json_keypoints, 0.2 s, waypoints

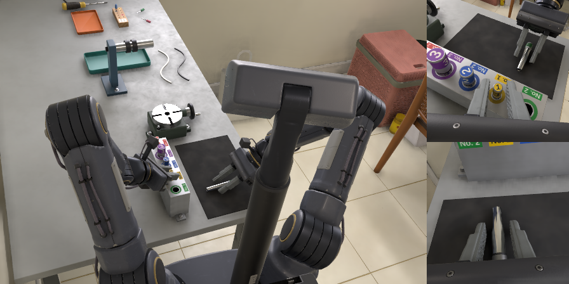R 426 -127 20, -8 80 -60, 100 10 0, 32. L 425 29 112, 36 -70 -61, -89 -45 0, 22. Camera -427 268 1120, 66 -27 -70, -30 -95 9
{"right": {"points": [435.4, -222.5, 91.2, 399.9, -129.2, 19.6, 451.8, -124.0, 19.6]}, "left": {"points": [382.4, 113.8, 185.7, 406.6, 19.7, 112.2, 444.0, 38.8, 112.0]}}

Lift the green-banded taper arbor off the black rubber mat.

{"right": {"points": [434.5, -222.4, 91.5, 414.9, -127.6, 19.9, 435.0, -125.6, 19.9]}, "left": {"points": [382.4, 113.7, 185.7, 406.6, 19.6, 112.1, 444.1, 38.7, 112.0]}}
